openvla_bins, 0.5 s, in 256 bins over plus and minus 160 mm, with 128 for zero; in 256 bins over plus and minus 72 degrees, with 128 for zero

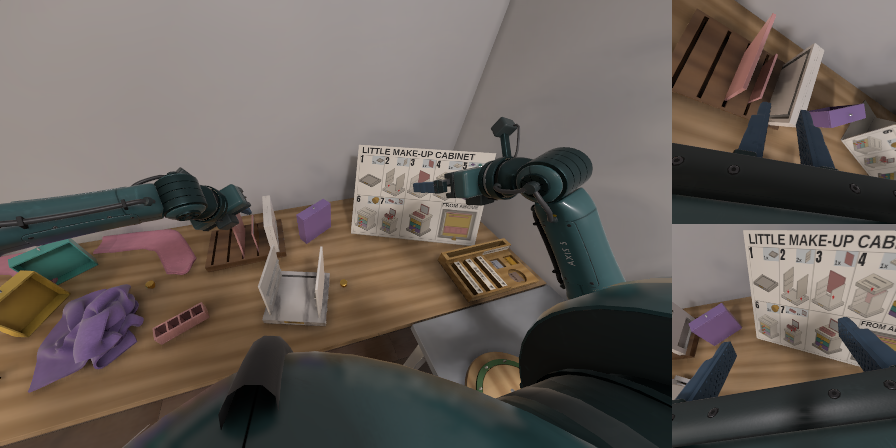R 237 -94 506, -28 -13 95, 94 -23 25, 110. L -243 -25 569, 3 9 100, 86 -51 2, 29. Base. Head -15 44. Camera 586, 0 -72 -69

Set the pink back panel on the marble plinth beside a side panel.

128 128 128 128 128 128 255 98 135 151 136 106 166 66 128 128 128 128 128
